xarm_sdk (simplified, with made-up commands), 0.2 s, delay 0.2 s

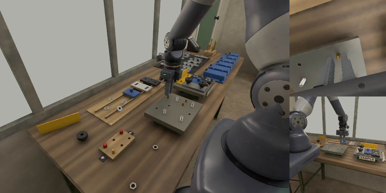R 403 -197 86, 0 1 -100, -1 -100 -1, 16. Base. Camera 157 352 438, 48 -69 -54, -81 -58 2
arm.set_servo_cartesian([403.1, -197.4, 85.9, -179.7, -0.1, -0.7])
arm.set_gripper_position(127)
base.move(0.0, 0.0, 0.0)

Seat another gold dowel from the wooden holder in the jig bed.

arm.set_servo_cartesian([402.6, -197.2, 85.4, -179.7, -0.1, -0.7])
arm.set_gripper_position(3)
